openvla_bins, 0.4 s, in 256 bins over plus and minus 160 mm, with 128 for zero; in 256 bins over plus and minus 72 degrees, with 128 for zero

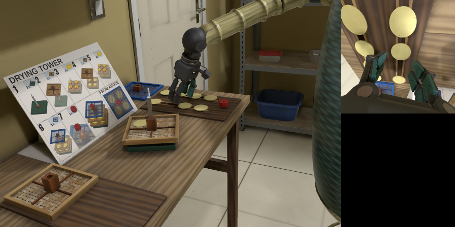R 39 -71 1320, -19 76 62, -66 37 -66, 66. Camera 560, -7 -90 -43

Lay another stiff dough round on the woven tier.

130 140 133 128 127 128 151
